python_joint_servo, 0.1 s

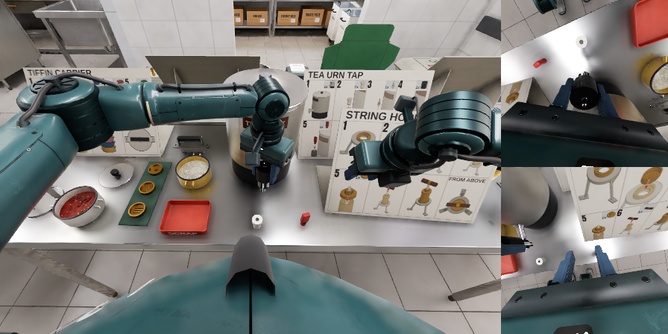R joints 78 67 -77 138 -114 86 70, 393 -232 223, 41 0 -91, 0 -100 0, 38. L joints 87 8 -95 82 88 -84 41, 454 -35 152, 0 -1 -100, 56 83 -1, 41. Torso joints 417. Base. Head 0 48. Camera 108 0 563, 67 0 -74, 0 -100 0
right.servo_j([1.367, 1.169, -1.345, 2.403, -1.993, 1.508, 1.225])
right.gripper.move(0.038)
left.servo_j([1.513, 0.131, -1.660, 1.438, 1.531, -1.462, 0.716])
left.gripper.move(0.041)
torso.move(0.417)
base.move(0.000, 0.000, 0.000)
head.move(0.000, 0.838)

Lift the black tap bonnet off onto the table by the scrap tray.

right.servo_j([1.364, 1.168, -1.348, 2.402, -1.998, 1.505, 1.225])
left.servo_j([1.514, 0.131, -1.657, 1.429, 1.534, -1.464, 1.191])
left.gripper.move(0.033)
torso.move(0.418)
head.move(0.001, 0.837)
